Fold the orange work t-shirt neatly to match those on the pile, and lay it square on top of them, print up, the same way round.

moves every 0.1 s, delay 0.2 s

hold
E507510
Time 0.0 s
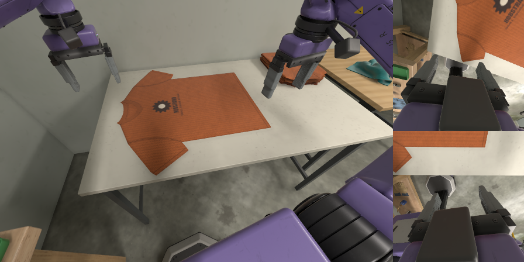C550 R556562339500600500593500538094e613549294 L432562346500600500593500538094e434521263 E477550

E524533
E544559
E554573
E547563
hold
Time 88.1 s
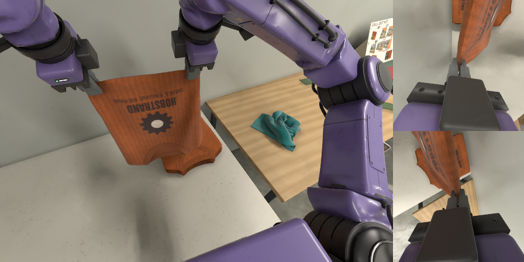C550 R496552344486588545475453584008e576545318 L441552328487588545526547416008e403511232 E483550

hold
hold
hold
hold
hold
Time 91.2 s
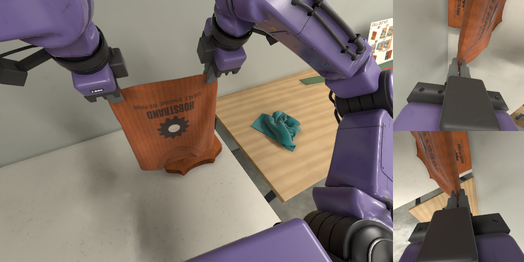C550 R508555343484588544470453583008e589550315 L455555323484588544530547417008e405512239 E483550

R524504497500497500500 L527503491500497500500e515496509
R522504497500496500500 L526504492500497500500
R521503498500497500500 L524504492500497500500
R519503498500497500500 L521503493
R517502498 L519502493500498499500e512498506
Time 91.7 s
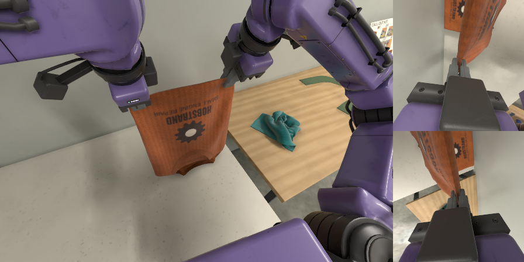C550 R520557341481588543465453581008e599555310 L468557319481588543535547419008e412510243 E483550

R514502498500498499500 L515502495500498499500e508501509
R511501499 L512502496500498500500e506502509
R507501499 L508501497e505501505
R505501499500499500500 L505501498500499500500
hold
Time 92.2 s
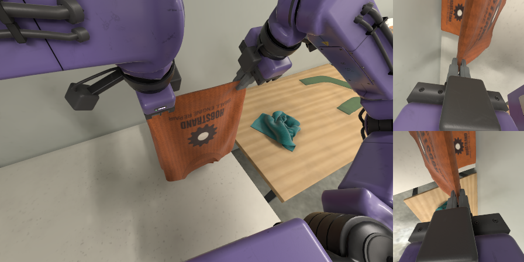C550 R527558341480588543462453580008e605559306 L476558316480588542538547420008e417509246 E483550

L501500499
hold
R500500500
hold
hold
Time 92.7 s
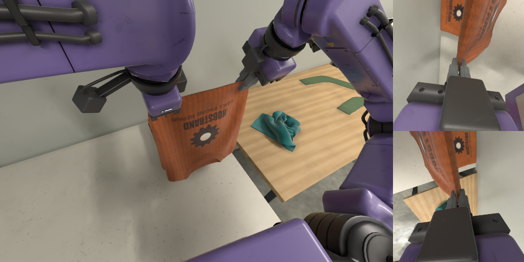C550 R529558340480588543462453579008e606559305 L478558316480588542538547420008e419509246 E483550

hold
hold
hold
hold
hold
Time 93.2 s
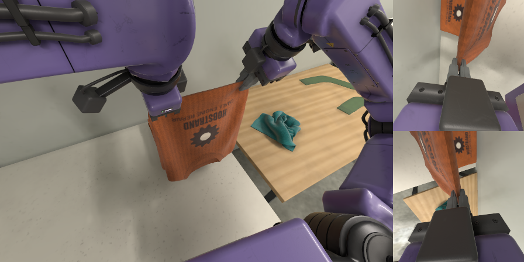C550 R529558340480588543462453579008e607559305 L478558316480588542538547420008e419509246 E483550

hold
R499507500 L499507500
R499515501e505505496 L499515501
R498520503e507507495 L498520503
R498520505 L498521505
R497520506 L497520506
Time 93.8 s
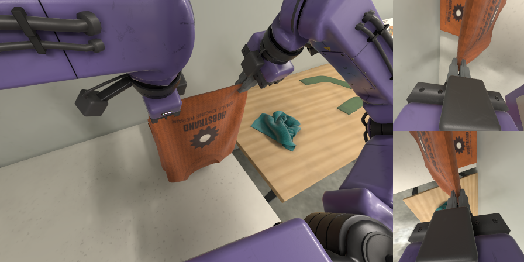C550 R529561341480588543462453579008e607560305 L477561316480588542538547420008e418509247 E483550

R497520506 L497520507
R496520508 L496519508
R495519511 L494519511e495508512
R493519514 L492519514
R491519517 L491519517
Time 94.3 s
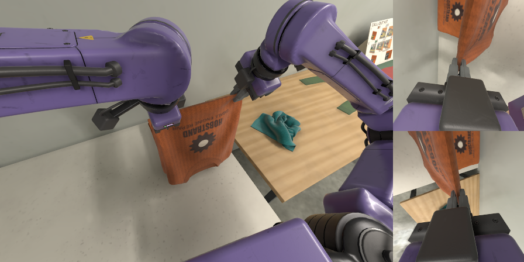C550 R527570344480588543462453579008e609564303 L476570319480588542538547420008e417511250 E483550

R490519519 L491519519
R490518519 L491518519
R491518519 L491518519
R491518518e493511508 L490518518
R491518519e491512509 L490519519
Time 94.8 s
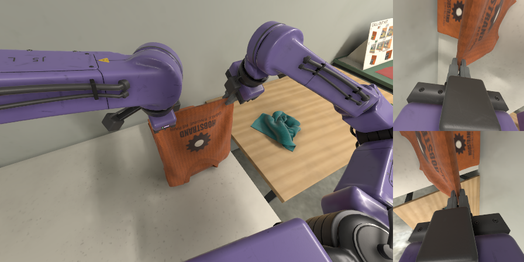C550 R524579352480588542462453580008e607567306 L472580327480588542538547420008e416515257 E483550

R490518519 L490518520501500500500
R490518520 L490519520e496513514
R490519520 L490519519e496514513
R490519520501500501500 L490518520501500500500e497514513
R490518520 L490518520e498512512
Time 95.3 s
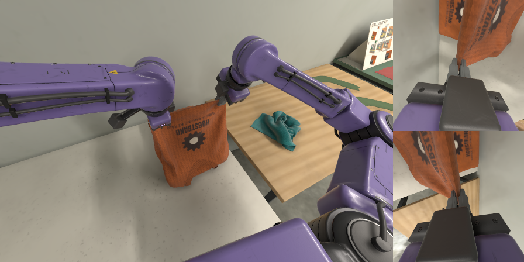C550 R519588361480588542462453579008e603572310 L468589336479588542538547420008e414520263 E483550

R491518520 L490518520e499512512
R490518519501500500500 L491518519501500500500e499513512
R490518519 L490518519
R490517519 L490518519
R491517519 L490518519
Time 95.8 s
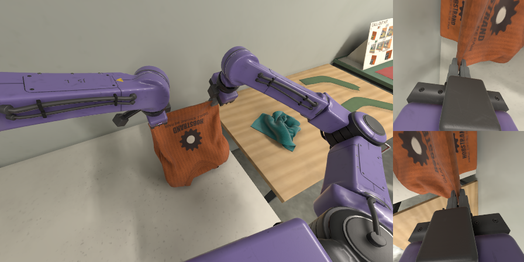C550 R514597370479588543462452579008e598577314 L463597346479588543538548421008e413527269 E483550

R491518518 L491517519
R491518518 L491517519
R491517519 L491518518
R491517519e488511505 L491518518e500516511
R491517518 L491517517e499517510
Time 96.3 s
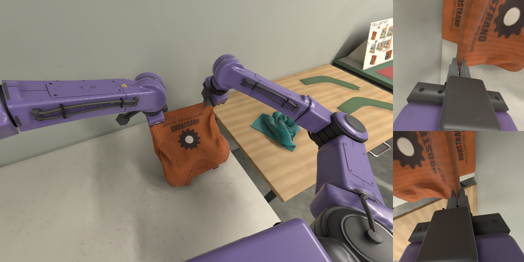C550 R510606379480588543462452579008e592580317 L459606355479588543538548421008e414533274 E483550

R491516516 L492515517
R492514515 L492515516
R494513513 L493513514
R494511511 L495512511
R497507507 L497507507
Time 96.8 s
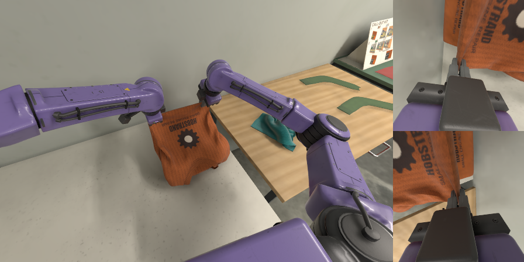C550 R506614388480588543462452579008e586584320 L455614363479588543538548421008e414540278 E483550

R498503503
hold
hold
hold
hold
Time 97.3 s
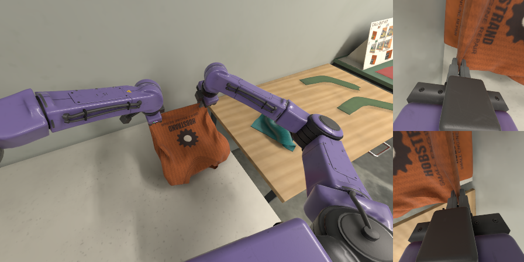C550 R504617391479588543462452579008e584585321 L453617366479588543538548421008e415543280 E483550

hold
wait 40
R499501502 L498501502
R498502505 L497502505
R497504507 L496504507
R496504508 L496505508
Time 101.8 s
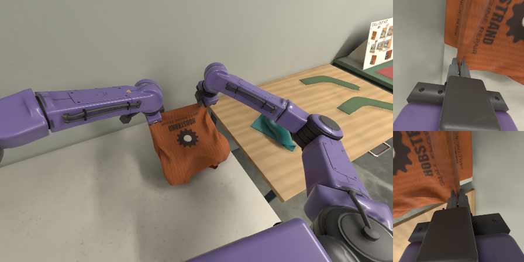C550 R504617392479588543462452579008e584585321 L453617367479588543538548421008e415543280 E483550

R495505509 L496505508
R495505510 L495505510
R495506511 L494506511
R493507512e489505502 L494507513
R493508514e486506503 L493508514e502514507
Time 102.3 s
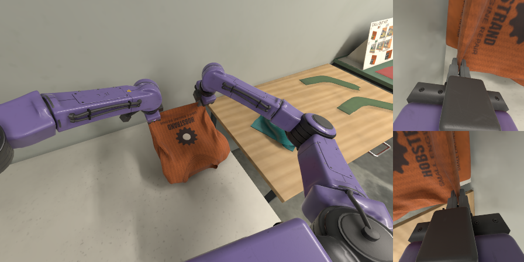C550 R503619395480588543462452579008e580585322 L451619370479588543538548421008e416545282 E483550

R493509515 L493508515
R493509515 L492509515
R492509514 L492509515500500500500
R493509514500500500500 L493510514
R493509514 L494510514
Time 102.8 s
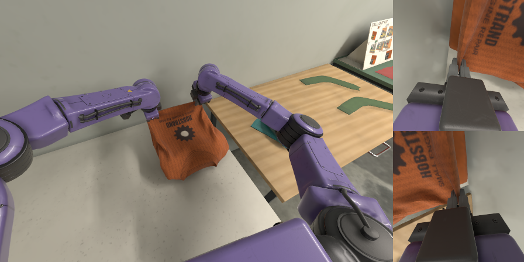C550 R499624403480588543462452579008e574587324 L448624378479588543538548421008e417551285 E483550

R493509514 L494510513
R493509513500500500500 L494509512500500499500
R495510511 L494510511499500499500
R495510510500500499500 L494509510
R496510509e484505501 L495511509
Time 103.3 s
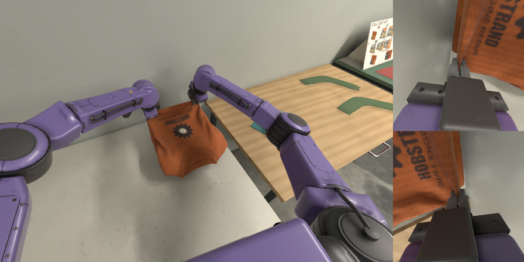C550 R496628409479588542462453580008e566587325 L445628384480588543538547420008e420558287 E483550

R496510509499500500500 L496510509
R496511508499500500500 L496511509500500500500
R496510507 L497510508499500500500
R498507504 L498507505
hold
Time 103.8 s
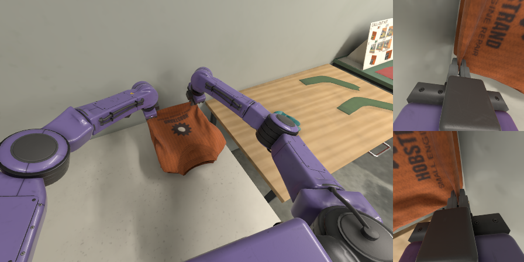C550 R494634413480589541461454580008e558589326 L443634389480589542538546420008e424564289 E483550

hold
R500499500
hold
hold
hold
hold
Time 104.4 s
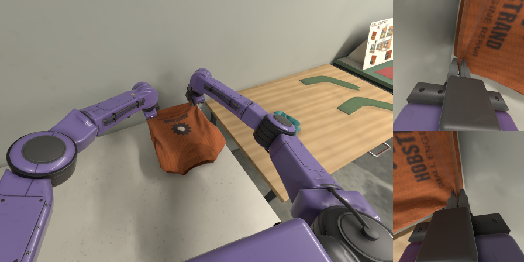C550 R493635414480589541461454580008e556589326 L442635390480589541538545420008e426567290 E483550

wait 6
R499502502 L499502502
R498505505 L497505504
R497507506 L497507506
R496506506 L496507506
R497506506 L497506506
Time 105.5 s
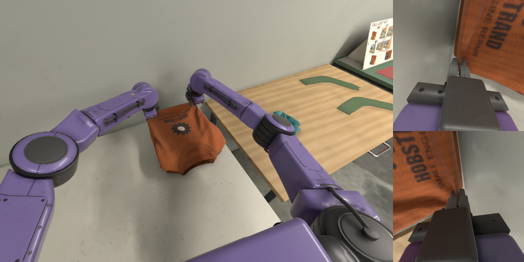C550 R493635415480589541461454580008e555589326 L442635390480589541538545420008e426568290 E483550

R497506505 L498506505
R498506504 L498506504
R498506503 L498506504
R499506504 L498507503
R499506503 L498506503
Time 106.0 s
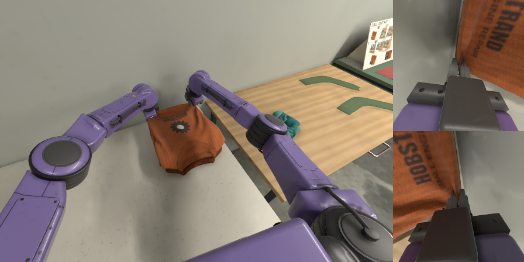C550 R492639417480589541461454580008e550588325 L441639393480589541538545420008e430572291 E483550

R499506503 L499506503
R499506502 L499506502
R499504502
hold
hold
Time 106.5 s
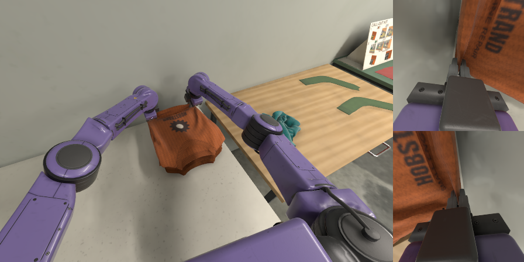C550 R491641419480589541461454580008e547588325 L440641394480589541538545419008e433576291 E483550

hold
hold
R500501500500500500512 L500501501500500500512
hold
R500501500500500500510 L500501500500500500511
R500501500
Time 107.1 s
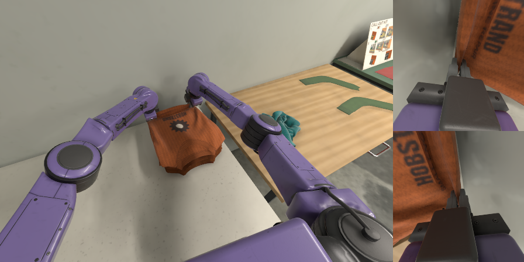C550 R491642419480589541462454580009e546588325 L440642394480589541538546420009e433576291 E483550

hold
hold
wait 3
R500500500 L500500500
R500498501499500499506 L500498501499500500505
R499495501 L500495501
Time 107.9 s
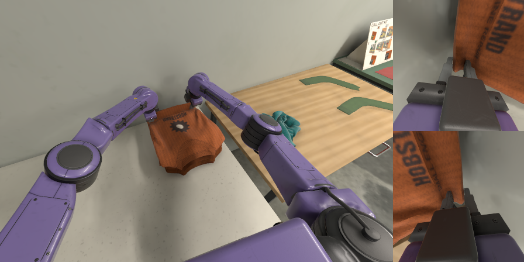C550 R491642419480589542462454580029e546588325 L440642394480589541538546420030e433576291 E483550

R499493501500500500509 L500494501500500500508
R500491501 L500491501
R500490501 L500490500
R500488500 L500488500
R500487500 L499487500
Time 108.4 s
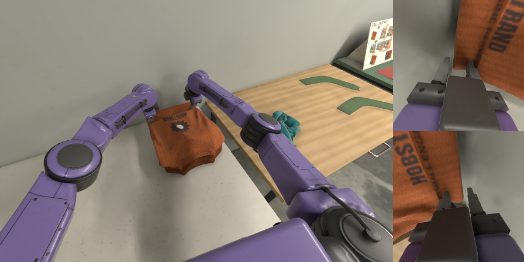C550 R491639419480589541462454580042e546587325 L440639395480589541538546420042e434575291 E483550

R500486500 L499486500
R500485500499500500513 L499485500500500500513
R502484499 L499484498499500499500
R505482498499500499500e505496501 L499482495
R509481497499500499500e509497502 L497480491498500499500e483486497
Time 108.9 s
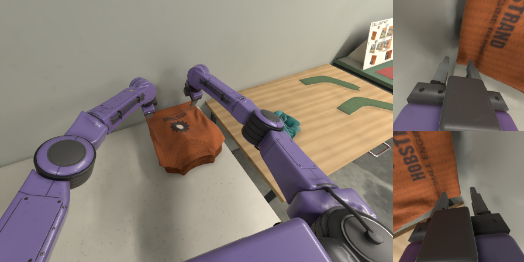C550 R491633420480589541462455580055e546584326 L439633395480589541538546420044e432571291 E483550

R513479496498500499500e513497501 L495479487
R515479495 L494479485498500499500
R516480494498500499515 L494480483498500499515
R516482493498500499500 L495482483497500499500
R517483493497500499515 L496484482497500499530
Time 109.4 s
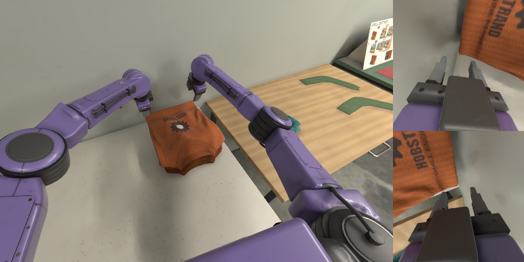C550 R496623418482590539461457581057e551582327 L438623390482590539539543419055e424564289 E483550

R517485491496500498500 L496485481497500498500
R518486490496500498509 L496485480496500498539
R519486489496500498500 L496486478496500498500
R520486488497500499500 L497486476496500498500
R521487487497500499500e519501499 L497487475496500498500
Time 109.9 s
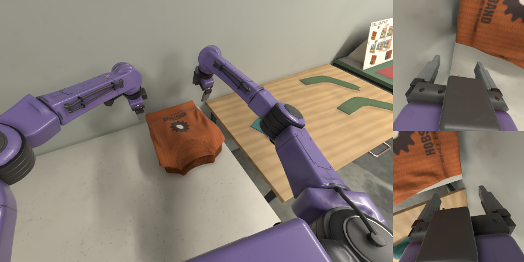C550 R504616414484592535460462583093e559580327 L436616381484592535540538417094e415555285 E483550

R522488486496500498500 L497487474496500498500
R523489485496500498500 L497489473496500499500e481489485
R523490485496500498500 L497490473496499499500
R516493490 L498494481
hold
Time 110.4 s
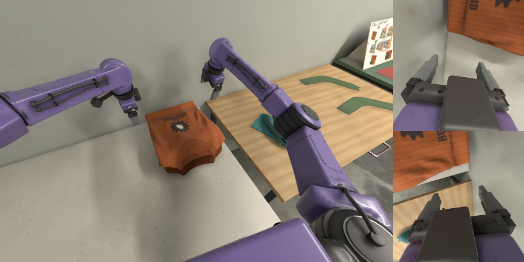C550 R514610408486595530459467585093e569579326 L434610369486595529541533415094e406548278 E483550

R501500499
hold
hold
hold
hold
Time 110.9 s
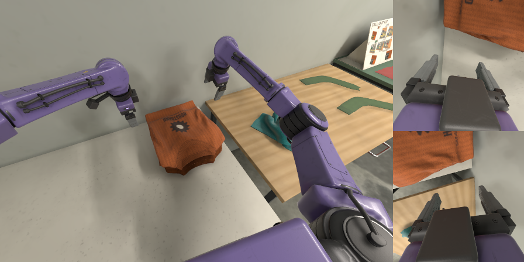C550 R517609406487595528459469586093e573579325 L434609365486595528541531414094e403546276 E483550

R501499500 L501499500
hold
hold
hold
R507508489498500499500 L505507487498500499500
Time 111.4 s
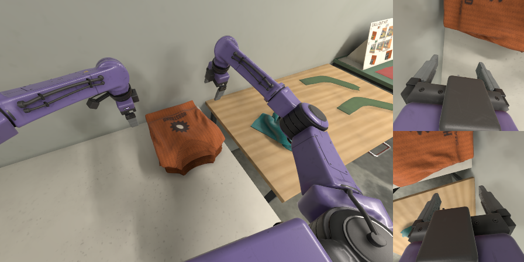C550 R517608406487595528459469586093e573579325 L434609366486595528541531414094e403546276 E483550

R513516478496500498493 L511515475496500498493
R518522471495500498500 L514521467495501497500
R518522472495499498494e526511490 L514521468495500497493e489501493
R517522473494499498500e522511490 L513521470495500497500e490504495
R515522475494500497493e519509491 L512521472495500497493e492504497
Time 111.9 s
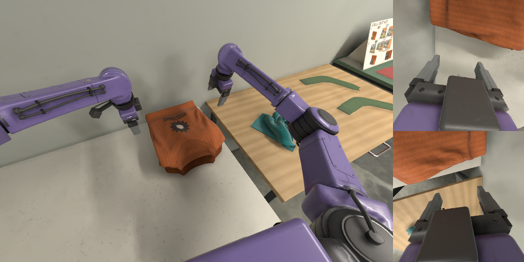C550 R521613399489596525459473587086e579581323 L437613358488596524542527413087e401545274 E483550

R514522477494500497500e517507491 L511521474494500497500e495504498
R513522479494500497493 L511521476494500498494e496505499
R512521481494500498500 L511521479494500498500
R510521483494500497493 L510521481495500498493
R508521486495500497500 L508520484495500497500
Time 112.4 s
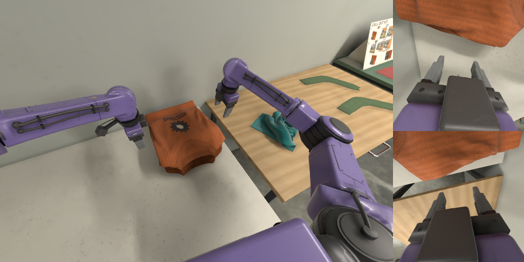C550 R529624387493599515457483589066e589585319 L443624344493599515543517411067e397546273 E483550

R506521488495500497500 L507520487495500497500
R506522490495500498500 L506521489495500497500
R505523492496500498500 L506522491496500498500
R505524493497500499500e501510497 L505523493497500499500
R504524493497500499500e500511497 L505524494497501499500e501514506
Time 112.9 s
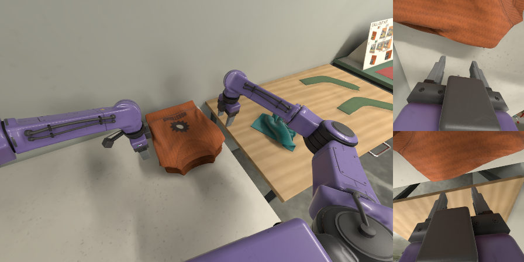C550 R532633382497600508457492590059e592587317 L447633338496600508544509410060e397550274 E483550

R503523494497500499500 L504523494497500498500e500515505
R502521495497500498500 L504520495497500498500e500513504
R501518496497500498500 L503516496497500499500e502509504
R500513496497500499500 L503512497497500499500
R498508496 L504508499
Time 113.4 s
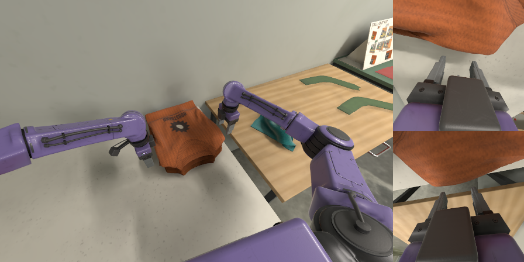C550 R534645378499600502457498590059e592591315 L449644335499600502543502410060e398556276 E483550

R495504496 L505505500
R492502496 L506502502
R491501496 L506501503
R492501496 L506500504
R493500496 L506500503
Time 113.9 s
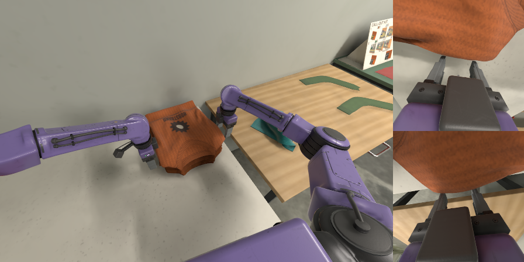C550 R532649377500600500457500590059e590592316 L451648335500600500543500410060e399558278 E483550

R493500496 L506500503
R493499497 L505500502
R493499497 L505500502
R494499497 L505500502
R494500497 L505500502
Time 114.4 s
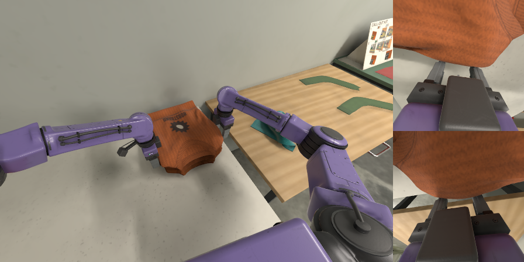C550 R529649375500600500457500590059e589592316 L454648336500600500544500410060e402558280 E483550

R495500497 L504500502
R495500497 L504499502
R495500498 L504500502
R496500498 L503500502
R497500498 L503500501
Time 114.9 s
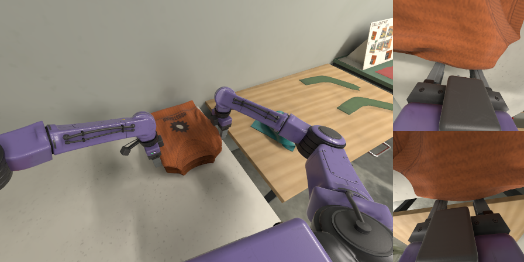C550 R526649374500600500457500590059e588592317 L456648337500600500543500410060e404558281 E483550

R497500498
L502500500
hold
hold
hold
hold
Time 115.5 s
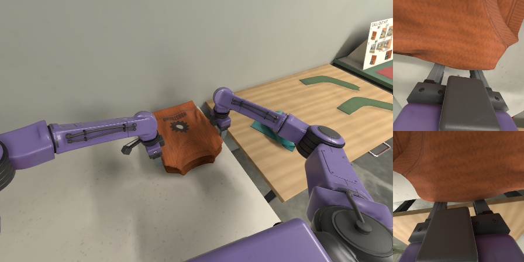C550 R526649373500600500456500590059e588592317 L457648338499600500543500410060e405558281 E483550

R500499500 L500500499
R502499500 L498500498
R504499501 L496499498
R505498502e502503498 L495498497
R506498503 L494497497
R507497504 L493497497e492502496
R507493506501500500500 L492494497e491499494
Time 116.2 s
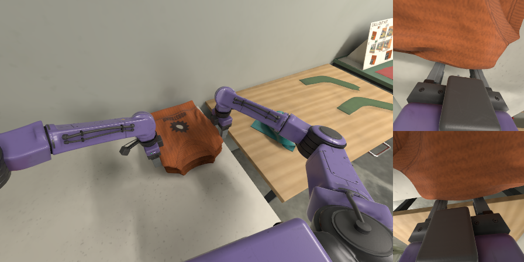C550 R527648374500600500457500590059e589592317 L455647337500600500543500410060e404558281 E483550

R507489506 L491490497501500500500
R508484507502500500500 L488485497502500501500
R508480508 L488481498
R507477508502500501500 L488478500501500501500
R506476507502500501506 L490477502502500501506
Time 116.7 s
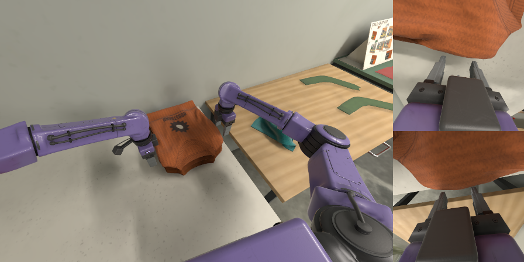C550 R531644377500600502457498590059e590591316 L451643335499600502543502410060e400556278 E483550

R504477507502500501500 L491477505503500501500
R502477508503500502507 L492478508503500502506e496492494
R500477510504500502500e499494502 L493478510503500502500
R498477512504500502505e497497502 L492478512504500502505
R496477513504500502500 L491477514504500502500
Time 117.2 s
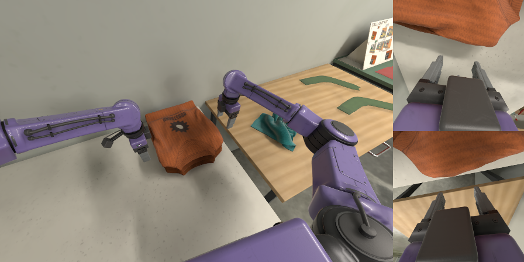C550 R533633381497600505457494590072e591586317 L446632338497600506543506410072e397550274 E483550

R494476515504500502506 L490477515504500502506
R493475517504500502500 L489476516504500502500
R491475518504500502505 L489475518504500502505
R490474519504500502500 L488475519504500502500
R488474520504500502506 L488475521504500502506
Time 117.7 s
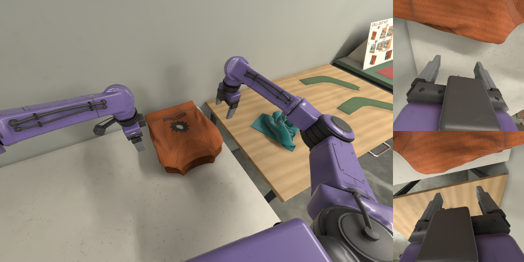C550 R530621388494599512457487589088e589584319 L442621345494599512543513411088e397546272 E483550

R486473521505500502500e479492509 L488474522504500502500e504497501
R486474520 L489475522504500502500e505499503
R491482514503500501500 L492483515
R496492506 L496492507
hold
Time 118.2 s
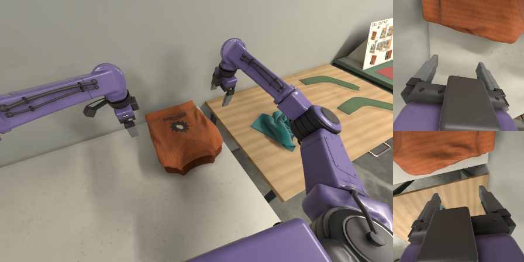C550 R525609397491598517457480588094e580579323 L437609354491598518543520412094e399544272 E483550

hold
hold
hold
hold
R499500501 L499501500
